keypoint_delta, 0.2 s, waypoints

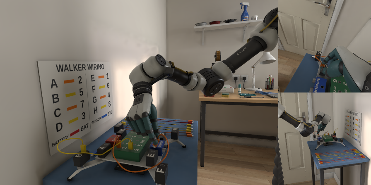R 39 207 437, 32 92 -21, -43 -5 -90, 0, tips 16 38 124, 16 56 125, 7 45 63, -10 43 56, -22 42 51. Base. Camera 324, -1 16 99, 100 4 0

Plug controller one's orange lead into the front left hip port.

R500507501497502501495500492t502515495i502485494m500500500r500500500l501499501 B500500500
